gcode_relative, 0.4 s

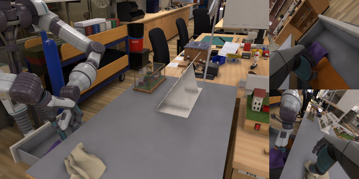R 691 -328 998, -1 -1 -100, 36 93 -1, 44, tips 21 26 153, 30 90 155, 6 91 154. L 546 -178 776, 23 17 -96, -2 99 17, 17, tips 21 -39 153, 30 -77 155, 6 -77 154. Base. Camera 1278 -838 1506, -41 80 -44, 90 44 -3

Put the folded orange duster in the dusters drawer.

T1 G91 G1 X0.0 Y0.0 Z0.0 A0.0 B0.0 C0.0 S44.3
T2 G91 G1 X-6.1 Y12.2 Z26.5 A0.0 B0.0 C0.0 S27.9
T2 M100 (thumb) -0.2 6.4 0.0
T2 M100 (index) 0.0 -6.4 0.0
T2 M100 (middle) 0.0 -7.0 0.0
